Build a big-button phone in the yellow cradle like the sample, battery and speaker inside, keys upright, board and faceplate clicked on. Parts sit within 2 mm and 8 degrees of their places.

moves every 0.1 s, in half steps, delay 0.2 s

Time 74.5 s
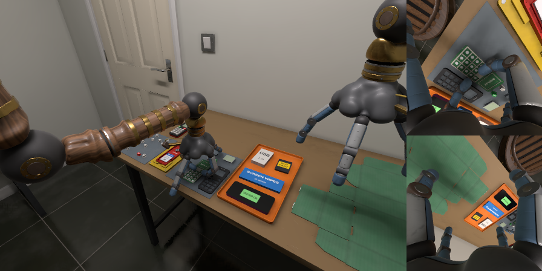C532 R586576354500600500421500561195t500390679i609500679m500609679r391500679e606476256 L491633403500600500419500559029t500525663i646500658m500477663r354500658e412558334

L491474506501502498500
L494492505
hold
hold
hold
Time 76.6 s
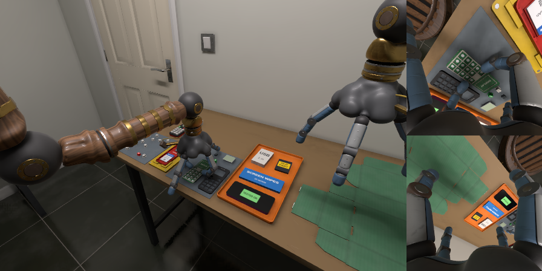C532 R586576354500600500421500561195t500390679i609500679m500609679r391500679e606476256 L489634405501600502419500559047t500534664i644500660m500467663r356500659e411558333

Li498500501
Lr503500502
L497494500i499500501r502500501
L496474502i499500501
L490456507
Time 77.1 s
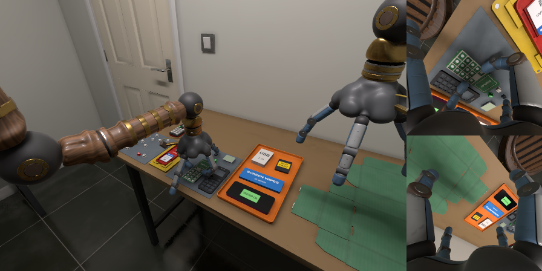C532 R586576354500600500421500561195t500390679i609500679m500609679r391500679e606476256 L489634405501600502419500559047t500533663i638500664m500467663r362500664e411558333

L463462528i500500499
L437480551499498502500i500500499
L420492568
L411498577500498500500
L410500576
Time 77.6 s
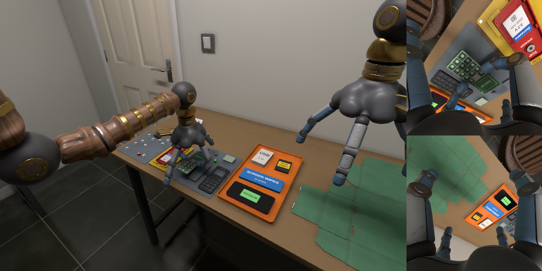C532 R586576354500600500421500561195t500390679i609500679m500609679r391500679e606476256 L484627410501600502419500559047t500533663i637500665m500467663r364500665e410558333

L417504569502498501500
L440514550
L465524529
L483522510
L493510503
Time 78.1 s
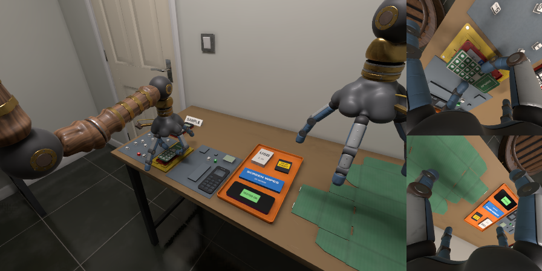C532 R586576354500600500421500562195t500390679i609500679m500609679r391500679e606476255 L461628430501600501418501557047t500533663i637500664m500467663r364500665e409558338

L498502499
hold
hold
hold
L498504499
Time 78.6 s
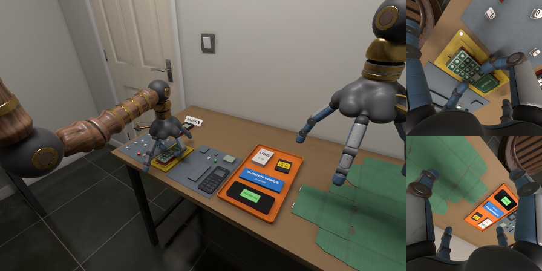C532 R586576354500600500421500561195t500390679i609500679m500609679r391500679e606476255 L459631431501600502418500557047t500533663i637500664m500467663r364500665e409558338

L500506500
L500506500
hold
L496502499
Lt500499500i500500501m500502499
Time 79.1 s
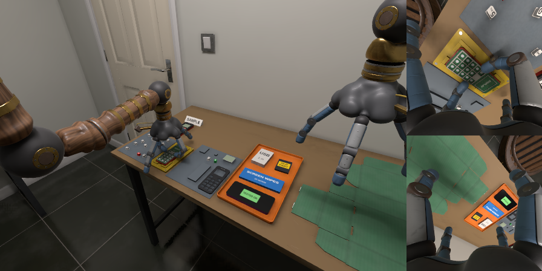C532 R586576354500600500421500561195t500390679i609500679m500609679r391500679e606476255 L459632432501600502418500557047t500533663i637500664m500467663r364500665e409558338

Lt500499500i500500501m500501500
Lt500500501i499500500m500499500
Lt500501501i499500500m500498502
Lt500502502
hold
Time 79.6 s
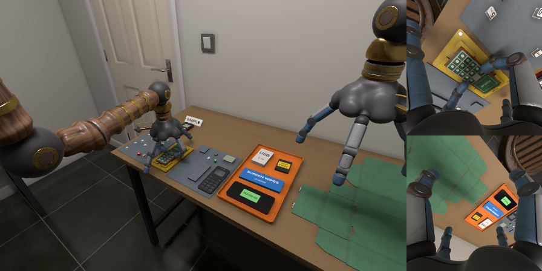C532 R586576354500600500421500561195t500390679i609500679m500609679r391500679e606476255 L459632432501600502418500557047t500533663i637500665m500467663r364500665e409558338

Lt500501500i501500499
L498498499t500500499m500499502
L498494499
L500488500t500497499i509500493m500503499r490500492
L503490507497500500500t500492499m500509497
L505496511t500489499i507500495m500511497r492500494
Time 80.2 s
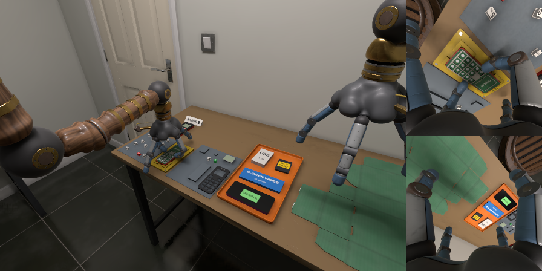C532 R586576354500600500421500561195t500390679i609500679m500609679r391500679e606476255 L459632432501600502418500557051t500535664i637500664m500464666r364500665e409558338

L503500510497500500500m500509498
Lm500511500
Lt500498500m500505500
Lt500495500m500505500
Lm500506499
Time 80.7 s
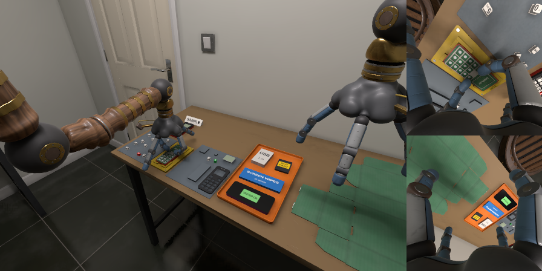C532 R586576354500600500421500561195t500390679i609500679m500609679r391500679e606476255 L460631433500600500418500557027t500523663i646500657m500477663r354500657e411557341

Lt500495500
Lt500495500m500505500
Lt500495500m500505500
Lt500495500m500505500
Lt500495500m500505500
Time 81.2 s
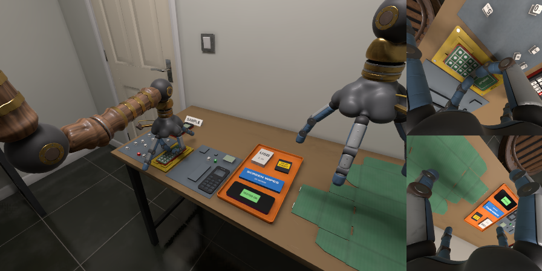C532 R586576354500600500421500562195t500390679i609500679m500609679r391500679e606476255 L460631433500600500418500557014t500518663i646500657m500484663r354500657e411558341

Lt500495500m500505500
Lt500495500m500505500
Lt500499500m500501499
L498500499t500499499i498500502m500503498r502500502
L498504499t500498498i496500503m500504497r503500503
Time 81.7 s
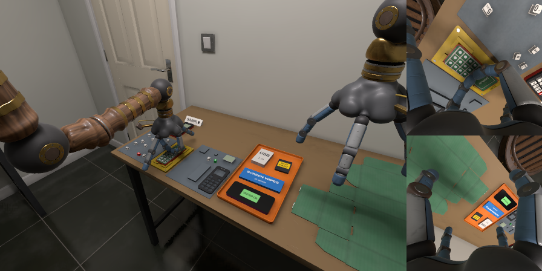C532 R586576354500600500421500561195t500390679i609500679m500609679r391500679e606476255 L460631433500600500418500557000t500509663i646500657m500492664r354500657e411558341

L498508499t500498499i496500503r504500503
L498510499i497500503r503500503
L498510499i495500504r503500502
L497512498r504500503
L496516499i497500502
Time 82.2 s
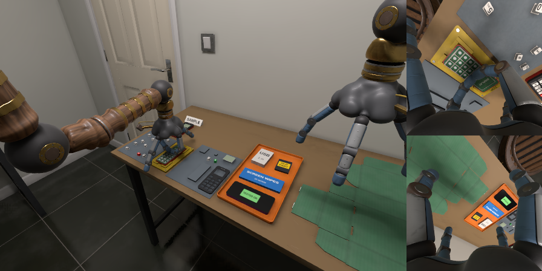C532 R586576354500600500421500561195t500390679i609500679m500609679r391500679e606476255 L460632433500600500418500557000t500509663i642500661m500493663r358500661e411557341

L497518498i498500501r503500502
L497522498m500502500
L497526498
L497528498
L497528498
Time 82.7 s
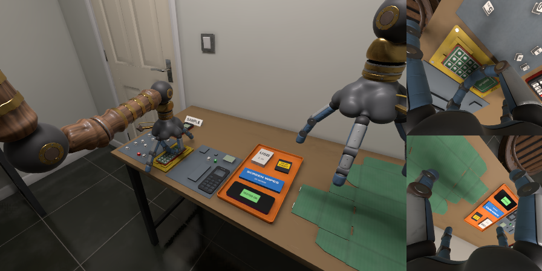C532 R586576354500600500421500561195t500390679i609500679m500609679r391500679e606476256 L460633433500600500418500557000t500508661i637500665m500493661r363500665e411557341

hold
L497522498
L497516498
L497510498
L497506498
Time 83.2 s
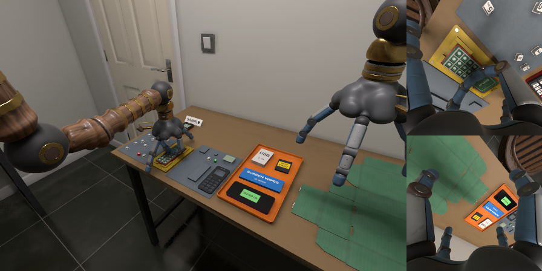C532 R586576354500600500421500562195t500390679i609500679m500609679r391500679e605476256 L460633433500600500418500557000t500508660i636500665m500493660r363500665e411557342

L497500498
L497496498
L497494498
L497492498
L497488498t500501499i502500499m500500499r498500498
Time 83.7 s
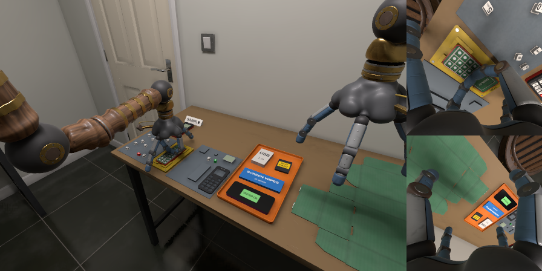C532 R586576354500600500421500561195t500390679i609500679m500609679r391500679e606476256 L460632433500600500418500557000t500509663i636500665m500493663r363500665e411558341

L498488499t500506499i507500495m500494499r494500495
Lt500509500i509500493m500490500r492500494
hold
Lm500494501r496500497
hold
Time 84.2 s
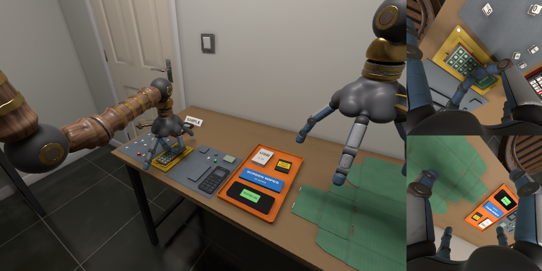C532 R586576354500600500421500562195t500390679i609500679m500609679r391500679e606476255 L460630433500600500418500557010t500516663i644500659m500486662r357500660e411558341

L500496497500496500500
L511486495500482500500
L526478491500466500500
L543484489500446500500
L556494486500430500500
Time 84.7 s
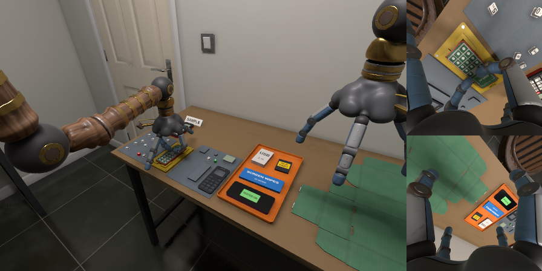C532 R586576354500600500421500561195t500390679i609500679m500609679r391500679e606476255 L461629433500600500415500552016t500518663i646500658m500482663r354500658e411558341

L560500484500424500500
L562500482500422500500
L562500482501422498500
L560500484500422497500
L559500483500424497500
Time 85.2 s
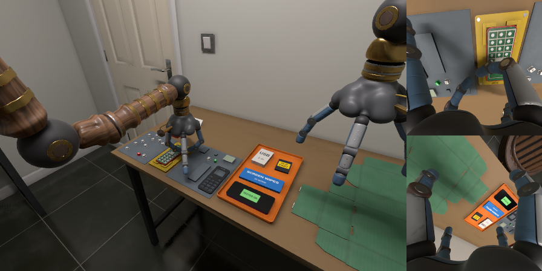C532 R586576354500600500421500561195t500390679i609500679m500609679r391500679e606476255 L478627428499600500401499483016t500518663i646500658m500482663r354500658e415557344

L560500484500424500500
L562500482500422500500
L563500481500420497500
L559498483500424497500
L549498486500434497500
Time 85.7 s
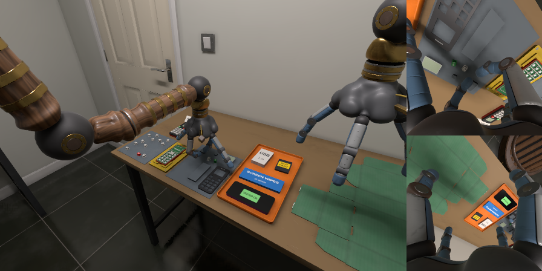C532 R586576354500600500421500561195t500390679i609500679m500609679r391500679e606476255 L496628424499600500439500421016t500518663i646500658m500482663r354500658e423555348

L533500492501456498500e517492517
L513500495501480498500
hold
L498498499498500499500
hold
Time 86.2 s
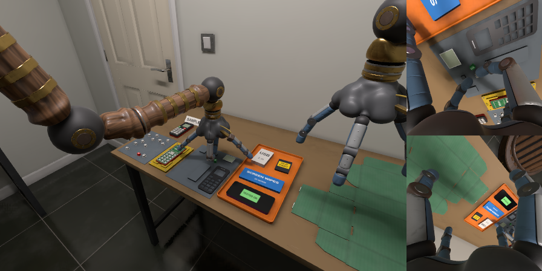C532 R586576354500600500421500562195t500390679i609500679m500609679r391500679e606476255 L506628421500600501478500402016t500518663i646500658m500482663r354500658e428553351

hold
L498502499
L501514498
L507528497501502498500
L505532496
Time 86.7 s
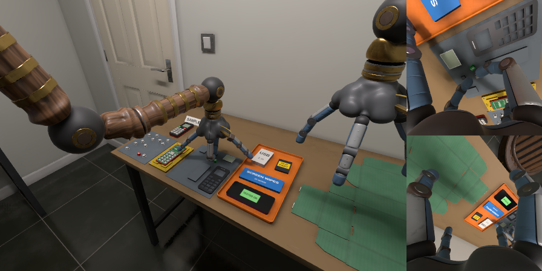C532 R586576354500600500421500561195t500390679i609500679m500609679r391500679e606476255 L506628421500600500478500402016t500518663i646500658m500482663r354500658e428553351

L501524498
L498512499
hold
hold
Lt500497500m500503500
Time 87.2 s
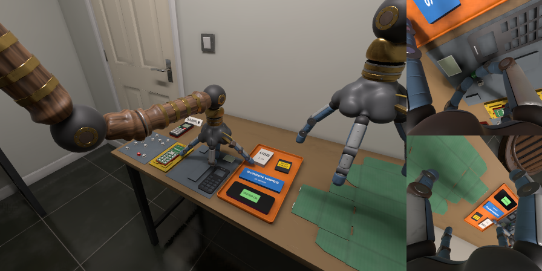C532 R586576354500600500421500562195t500390679i609500679m500609679r391500679e606476255 L508635421500600500477500403016t500518663i646500658m500482663r354500658e429552352

Lt500495500m500505500
Lt500495500m500506500
Lt500495500m500506500
Lt500495500m500506500
Lt500499499i499500501m500502498r501500501
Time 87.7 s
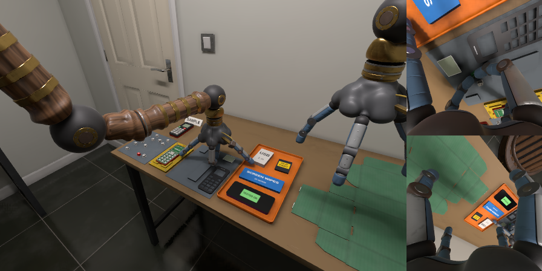C532 R586576354500600500421500561195t500390679i609500679m500609679r391500679e606476255 L507635421500600500477500403007t500513663i646500658m500487664r354500658e429552352

Li498500502r502500502
Lr503500502
Lr502500501
hold
Lm500501499r501500501
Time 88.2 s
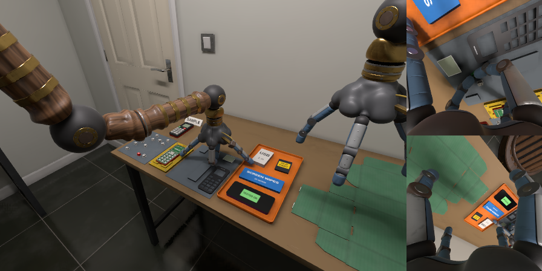C532 R586576354500600500421500561195t500390679i609500679m500609679r391500679e606476255 L507634421500600500477500403006t500513663i644500659m500487663r357500660e429552352

L497496500
L496474499
L492454501500496500500
L467458508504480501500
L438474518507460500500
L409488524511440498500
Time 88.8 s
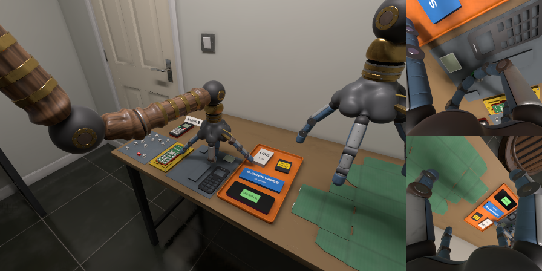C532 R586576354500600500421500561195t500390679i609500679m500609679r391500679e606476255 L507629421500600500478500402007t500513663i644500660m500487663r358500661e428553351

L393496530515428496500
L385500531516424494500
L385500531516424494500
L388502530516424492500
L391502528515428489500
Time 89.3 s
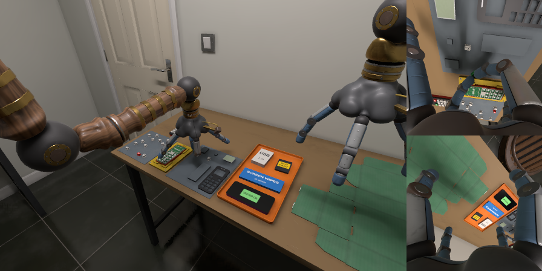C532 R586576354500600500421500561195t500390679i609500679m500609679r391500679e606476255 L483626428500599511534511407007t500513663i644500660m500487663r358500661e415557340

L412508523514444490500
L438514515510462493500
L467512508505480496500
L489508502
hold
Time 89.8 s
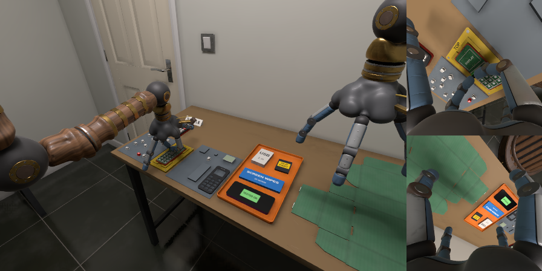C532 R586576354500600500421500562195t500390679i609500679m500609679r391500679e606476255 L458628435499597523581515443007t500513663i644500660m500487663r358500661e405559330

L500500500502500501500
hold
hold
L498502499
L498506499
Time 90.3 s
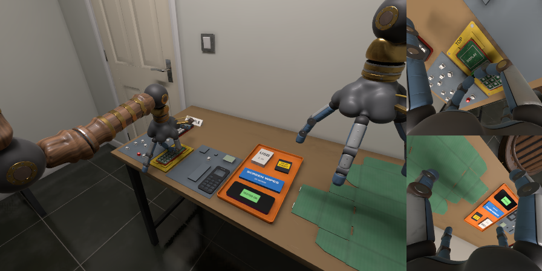C532 R586576354500600500421500561195t500390679i609500679m500609679r391500679e606476256 L457629436498597524583515446007t500513663i644500660m500487663r358500661e404559329

L498506499
L498504499
hold
L498500499
L498500496
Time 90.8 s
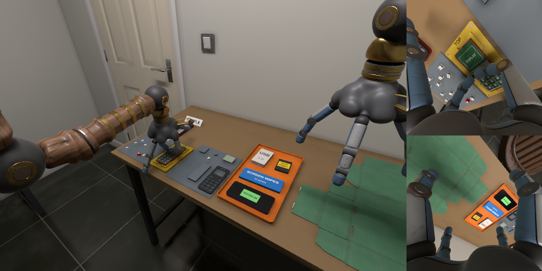C532 R586576354500600500421500561195t500390679i609500679m500609679r391500679e606476256 L457630436498597524583515446007t500513663i644500660m500487663r358500661e404559329

L499500494
hold
L498500499
Lt500500499m500501500
Lt500501500m500499500
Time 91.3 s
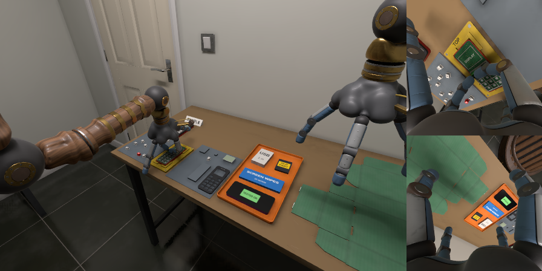C532 R586576354500600500421500561195t500390679i609500679m500609679r391500679e606476256 L457630435498597524583515446007t500513663i644500660m500487663r358500661e404559329

Lt500502500
Lt500503501m500497500
Lt500504500i501500499m500496500r498500498
Li502500498r497500497
Lr496500497
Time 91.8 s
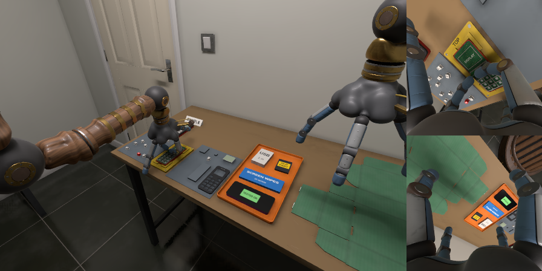C532 R586576354500600500421500562195t500390679i609500679m500609679r391500679e606476256 L457630435498597524583515446010t500515663i644500660m500486663r358500661e404559329

hold
Li503500497
hold
hold
L486486500498516503500i504500496
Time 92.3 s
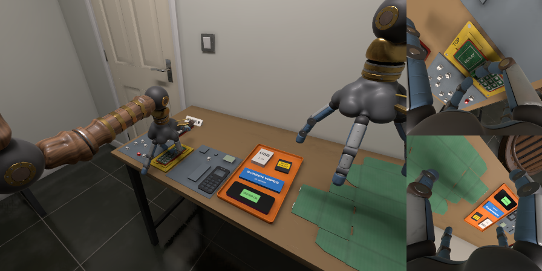C532 R586576354500600500421500561195t500390679i609500679m500609679r391500679e606476256 L457630435498597524583515446016t500518663i643500660m500483663r354500658e404559329

L470474501493534507500
L453482504490552510500
L445496505487564511500
L439500506487570511500
L439500506487572511500
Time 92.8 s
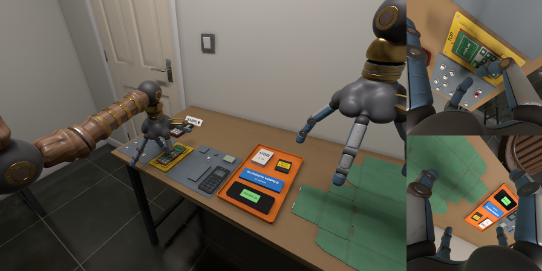C532 R586576354500600500421500561195t500390679i609500679m500609679r391500679e606476255 L450627435499598520561516423016t500518663i643500660m500483663r354500658e403559328

L440500504487572508500
L440500504488572506500
L441500507489572505500
L441500507489572505500
L443500504489572502500
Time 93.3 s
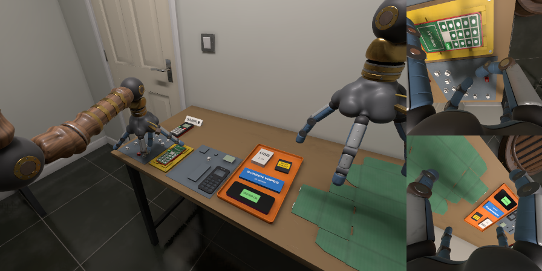C532 R586576354500600500421500561195t500390679i609500679m500609679r391500679e606476256 L434627436501600508496508400016t500518663i643500660m500483663r354500658e403559330

L446502503490566500500
L456500503493552500500
L474498501497530500500
L490500500499512502500
hold
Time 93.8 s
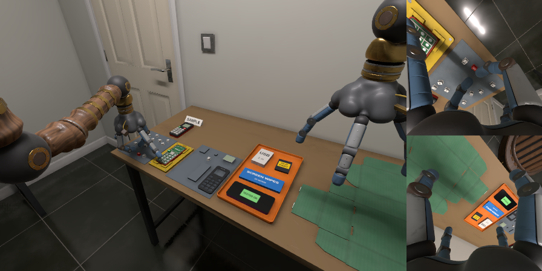C532 R586576354500600500421500562195t500390679i609500679m500609679r391500679e606476255 L422627438503600499444501417016t500518663i643500660m500483663r354500658e404559335

hold
hold
hold
L502516494
L506532492
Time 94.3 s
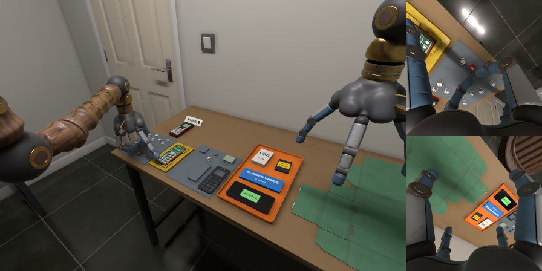C532 R586576354500600500421500561195t500390679i609500679m500609679r391500679e606476256 L420628438502600499440500420016t500518663i643500660m500483663r354500658e404559335

L505532493
L502524497
L501512498
hold
hold
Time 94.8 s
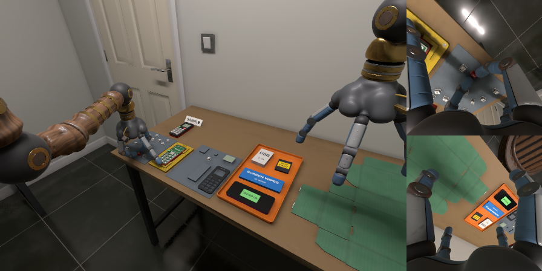C532 R586576354500600500421500561195t500390679i609500679m500609679r391500679e606476256 L422634436502600498440500420016t500518663i643500660m500483663r354500658e404559335

Lt500497500i503500497m500503500
Lt500495500m500506500
Lt500495500
Lt500495500m500506499
Lt500495500m500506499
Lt500495500m500506500
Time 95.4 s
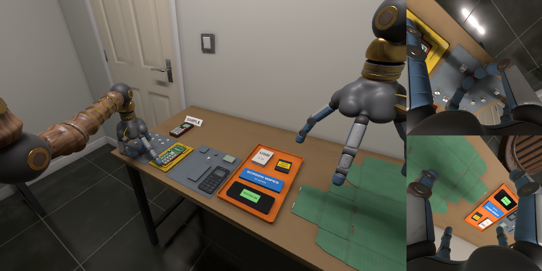C532 R586576354500600500421500561195t500390679i609500679m500609679r391500679e606476256 L422634437502600499440500420009t500514663i642500661m500486664r354500658e404559334

Lt500499498i503500497m500502498
Lt500500498i502500498r501500501
Lr502500501
Li502500498r502500502
hold
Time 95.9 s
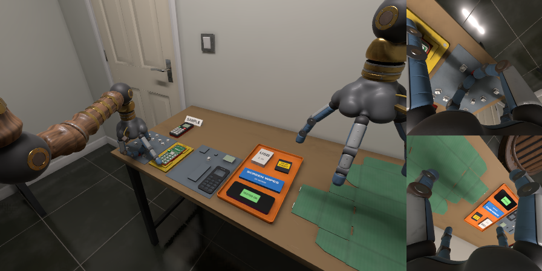C532 R586576354500600500421500562195t500390679i609500679m500609679r391500679e606476256 L422634437502600499440500420003t500512664i641500662m500489664r354500658e404559335

L498496499m500501499r502500502
L498476499r501500501
L504454498
L533458494502500494500
L566474490502498487500
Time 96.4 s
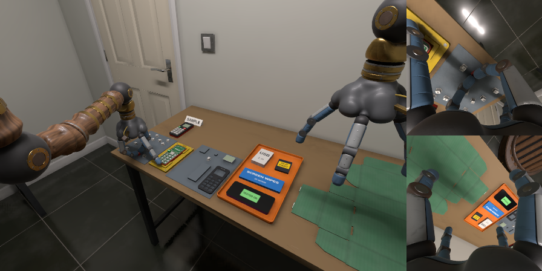C532 R586576354500600500421500561195t500390679i609500679m500609679r391500679e606476256 L422632437502600499440500420003t500512663i639500663m500489663r357500660e404559334

L592488484504496483500
L608496483507496480500
L614500481505498479500
L612502481505498479500
L592508484506498482500
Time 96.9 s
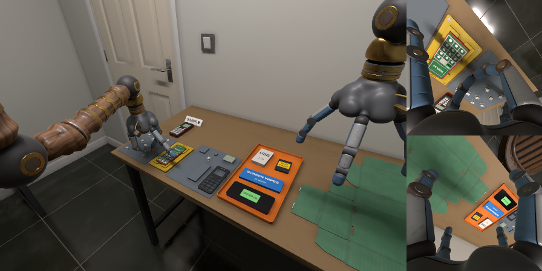C532 R586576354500600500421500562195t500390679i609500679m500609679r391500679e606476256 L442626434513599503442510419003t500512663i639500663m500489663r357500660e403559332

L565512488503498485500
L533510494
L508508499
L500504500502500497500
hold
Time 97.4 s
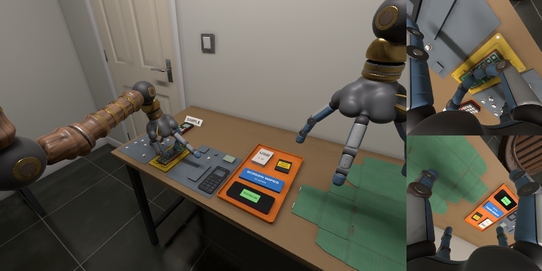C532 R586576354500600500421500561195t500390679i609500679m500609679r391500679e606476256 L464628431525597506446519418003t500512663i639500663m500489663r357500660e404559331

hold
L497498500
hold
L498502499
L497504498500502500500
L497506498
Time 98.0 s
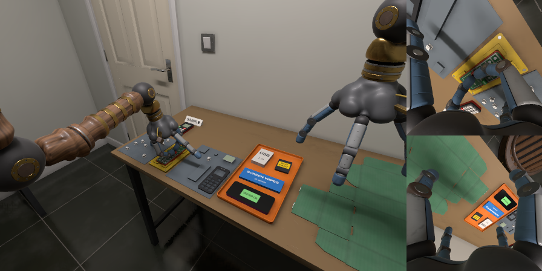C532 R586576354500600500421500562195t500390679i609500679m500609679r391500679e606476256 L464629431527596507446521419003t500512663i639500663m500489663r357500660e404559330

L498504499
L498502499
L497500498
L494500498
L494500498
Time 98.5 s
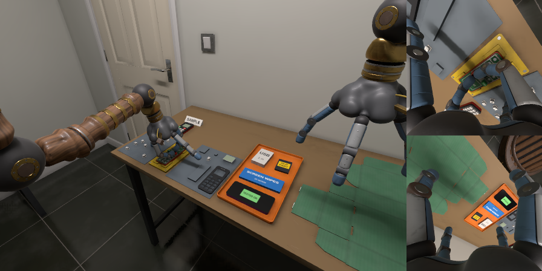C532 R586576354500600500421500562195t500390679i609500679m500609679r391500679e606476256 L464630430527596507445521419003t500512663i639500663m500489663r357500660e404559330

L494500498
Li503500497m500501500
Li501500499m500501500
Lt500501500i501500500m500499500
Lt500502500
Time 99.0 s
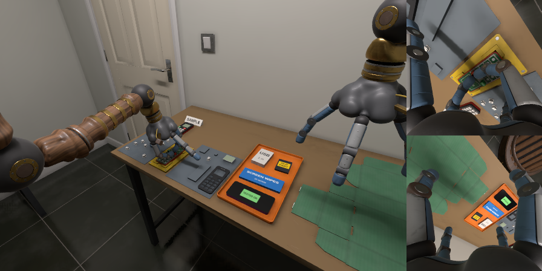C532 R586576354500600500421500561195t500390679i609500679m500609679r391500679e606476256 L463630430527596507445521419003t500512663i639500663m500489663r357500660e403559329

Lt500503500m500497499
Lt500505500i504500497m500494500r499500499
Li505500496r498500498
Li505500496r498500498
Li503500497r497500497
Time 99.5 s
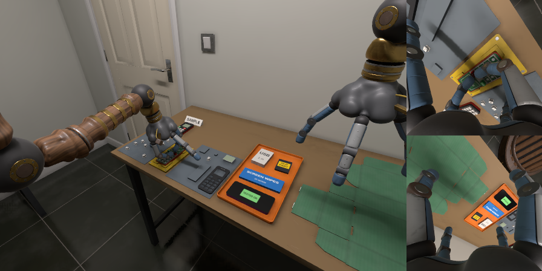C532 R586576354500600500421500561195t500390679i609500679m500609679r391500679e606476256 L463630430527596507445521419008t500514663i639500663m500487663r357500660e403559329

Lr496500496
hold
Li504500496r495500496
Lr497500497
L496498502r497500497
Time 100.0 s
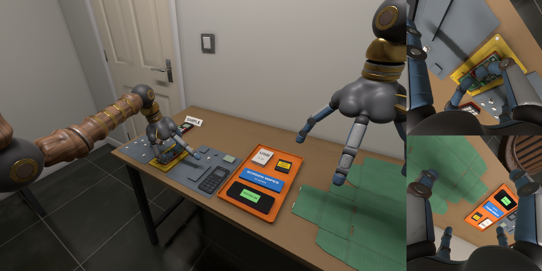C532 R586576354500600500421500561195t500390679i609500679m500609679r391500679e606476256 L463630430527596507445521419015t500518663i642500661m500483663r358500661e403559329

L487488515498498503500i503500497
L473478535497494508500
L455482564495488514500
L437496585492484519500i503500497
L432500596491484523500
